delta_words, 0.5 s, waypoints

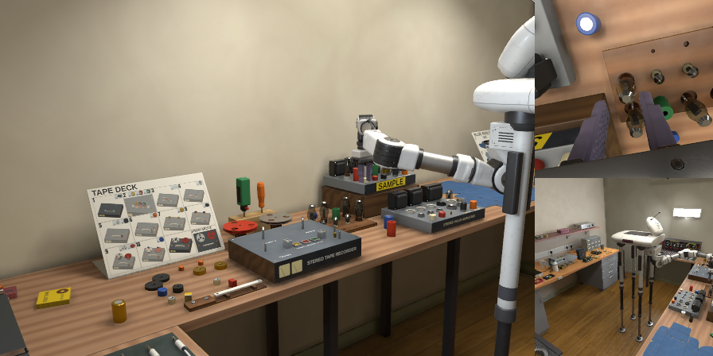R 381 414 1891, 0 100 0, -81 0 -58, 33. Base. Camera 610, -1 21 98, 100 3 0

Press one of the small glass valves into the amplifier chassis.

R left 70 down 103 near 4 ccw 15 B500500500
